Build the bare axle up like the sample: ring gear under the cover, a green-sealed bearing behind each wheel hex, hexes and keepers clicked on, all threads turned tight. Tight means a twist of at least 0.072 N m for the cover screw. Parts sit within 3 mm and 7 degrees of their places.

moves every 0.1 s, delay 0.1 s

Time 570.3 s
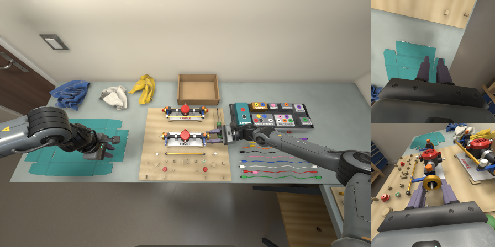C565 R529681315406533500500500600041e622600264 L418655289500600500500500400021e364557248 E500566

hold
R499499501
R497499501
hold
hold
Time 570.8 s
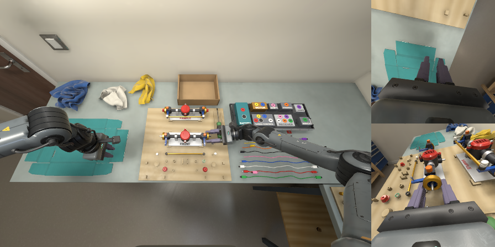C565 R528681316406533500500500600041e622601264 L418655289500600500500500400021e364557248 E500566

hold
R500499500500500501510
hold
R500499500500500500500
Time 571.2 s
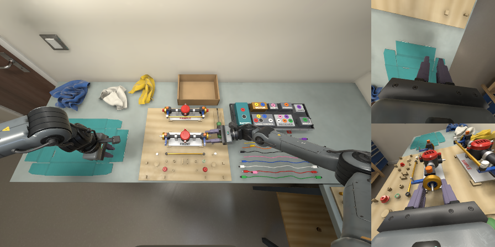C565 R528681316405532500500500600041e622601264 L418655289500600501500501400021e364557248 E500566

hold
hold
hold
R505499500
